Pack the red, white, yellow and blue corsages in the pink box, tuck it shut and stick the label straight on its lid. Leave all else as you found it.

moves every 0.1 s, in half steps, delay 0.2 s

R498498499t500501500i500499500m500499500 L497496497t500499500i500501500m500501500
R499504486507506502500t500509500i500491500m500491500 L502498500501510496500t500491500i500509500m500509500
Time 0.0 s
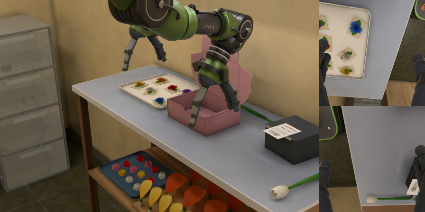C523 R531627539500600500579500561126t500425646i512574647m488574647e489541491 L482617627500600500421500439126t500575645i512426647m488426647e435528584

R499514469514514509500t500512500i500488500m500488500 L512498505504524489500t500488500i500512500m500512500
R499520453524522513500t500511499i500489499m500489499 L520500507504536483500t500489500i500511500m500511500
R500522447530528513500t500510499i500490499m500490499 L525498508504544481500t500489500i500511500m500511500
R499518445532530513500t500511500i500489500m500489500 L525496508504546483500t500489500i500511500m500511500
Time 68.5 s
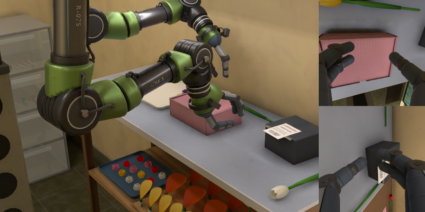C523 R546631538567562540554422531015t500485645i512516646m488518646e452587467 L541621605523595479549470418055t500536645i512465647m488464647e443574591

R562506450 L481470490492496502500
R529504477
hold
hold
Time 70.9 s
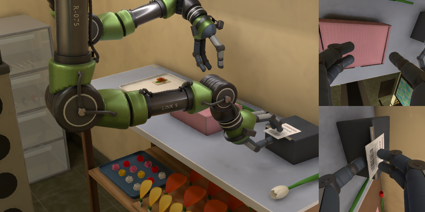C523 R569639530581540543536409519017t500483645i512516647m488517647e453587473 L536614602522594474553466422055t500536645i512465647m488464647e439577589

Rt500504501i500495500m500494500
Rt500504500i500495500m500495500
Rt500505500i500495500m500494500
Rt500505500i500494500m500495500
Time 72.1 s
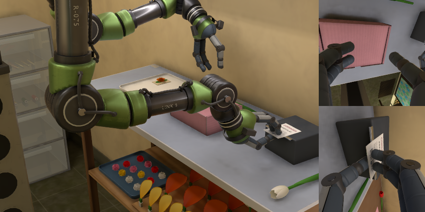C523 R569639530581540543535408519000t500491645i512507647m488507647e453587473 L536614602522594474553466422055t500536645i512465647m488464647e439577589

R491476496
R486460493
R480446494
R470440513t500503499i500497499
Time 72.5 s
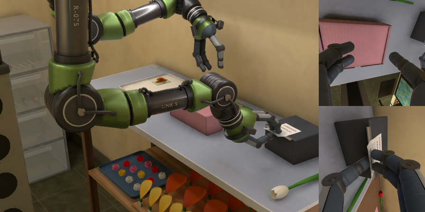C523 R568637530581540543536409519000t500492645i512506646m488506647e452587473 L536614602522594474553466422055t500536645i512465647m488464647e439577589

R460442538500500500500
R443454573500498500500
R430468601500496500500
R418482620500492500500
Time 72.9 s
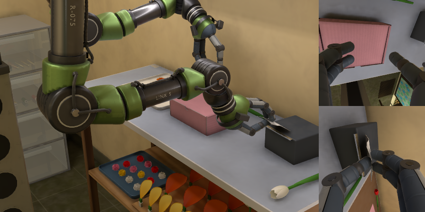C523 R563628533581541543536409519000t500492645i512506647m488506647e450587470 L536614602522594474553466422055t500536645i512465647m488464647e439577589

R412490632500488500500
R409496637500486500500
R409498637500486500500
R414502630502488500500
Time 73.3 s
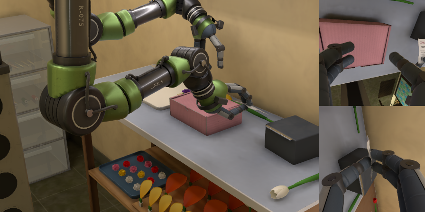C523 R551625552579541546535409521000t500492645i512506647m488506647e453587467 L536614602522594474553466422055t500536645i512465647m488464647e439577589

R418504622
R424508613
R427510608500496502500
R430510603
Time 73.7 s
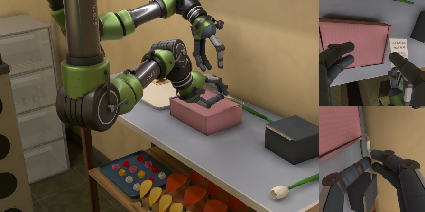C523 R538626573577540550533408522000t500492645i512506647m488506647e460588471 L536614602522594474553466422055t500536645i512465647m488464647e439577589

R435510598
R451506571
hold
hold
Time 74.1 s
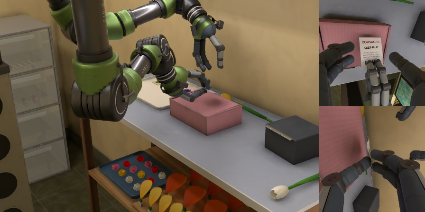C523 R527628590576541551534409523000t500492645i512506647m488506647e465588481 L536614602522594474553466422055t500536645i512465647m488464647e439577589

hold
hold
hold
hold
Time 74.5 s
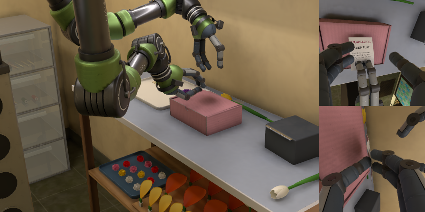C523 R525628593575541551534409523000t500492645i512506647m488506647e466588485 L536614602522594474553466422055t500536645i512465647m488464647e439577589

R500500498
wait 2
R500510498498498499500
R500522500496498501500 L499504496
R500530502491496506500 L503526485
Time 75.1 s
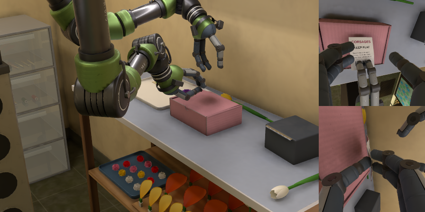C523 R525628593575541551534409523000t500492645i512506647m488506647e466588485 L536614602522594474553466422055t500536645i512465647m488464647e439577589

R499530502487498513500 L506554474
R498526499481498523500 L508576463
R495522495475500533500 L509584461
R495520495472500540500 L506580466
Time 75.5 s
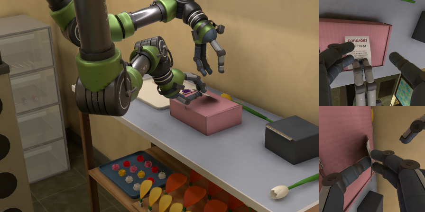C523 R525633594573546550537411528000t500492645i512506647m488506647e467588487 L537619600522594473553466422055t500536645i512465647m488464647e439577589

R493516498474500539500 L502570473
R495512497482500529500 L498556482
R495506497490500517500 L497544488
L496534493
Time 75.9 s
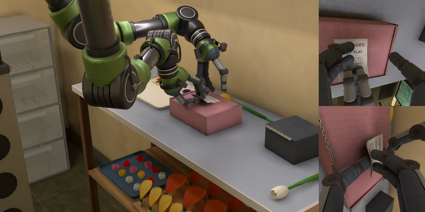C523 R524637593561567542554425540000t500492645i512506647m488506647e470587494 L538632595522594474553466422055t500536645i512465647m488464647e439578587

Ri500498499m500498499 L497526497
R500496500t500501500i500499500m500499500 L497522497
R500494502t500499500i500501500m500501500
R503492503t500498500i500502500m500502500 L499516494i500498501m500496502
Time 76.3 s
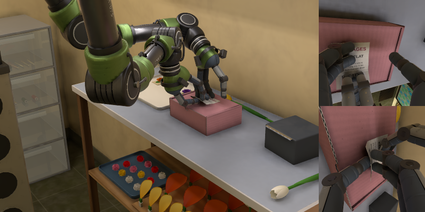C523 R524638593558571540557429542000t500491645i512506647m488506647e471586496 L538636595522594474553466422053t500536645i512466646m488467645e439578586

R502492501t500497499i500504500m500504500 Li500497501m500495502
R500494500t500496499i500505500m500505500 Li500496501m500494502
R495496495t500494499i500507500m500508500 Lm500494503
R492496494t500495499m500506500 Li500495502m500493503
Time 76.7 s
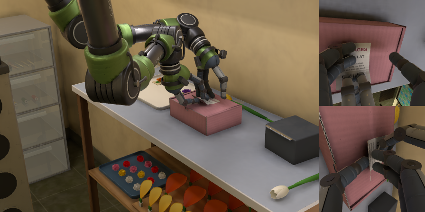C523 R524637593558571540557429542004t500487646i512509647m488508647e471586497 L538636595522594475553467422052t500536645i512467646m488468645e439577586

R487498491t500497499 Lm500492503
R485498489t500498499 Li500494502
R482498486 Lm500491503
R480496484t500499500 Li500493502m500490503
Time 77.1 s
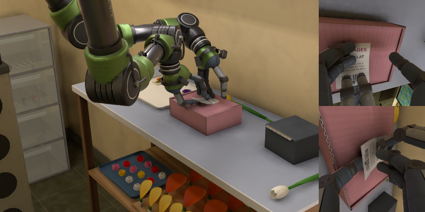C523 R524637593558570540557429542016t500482645i512515647m488515647e471586497 L538636595521594475553467422052t500536645i512467646m488468646e439578586

R477496483 Lm500489503
R475496483 Li500492502
R473496480t500500499 Li500491502m500488502
R471492480
